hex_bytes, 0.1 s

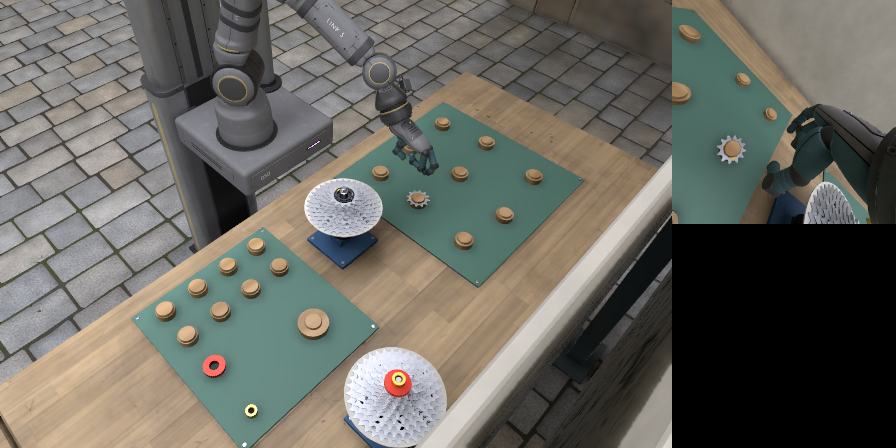R 168 762 798, -1 100 1, 69 1 -72, 31, tips 13 9 91, 13 70 92, 5 36 62. Base. Camera 892, 1 77 64, 100 -1 0

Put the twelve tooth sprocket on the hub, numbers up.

8338088D77EE7F48A79C4800800800800800800800800800800800800
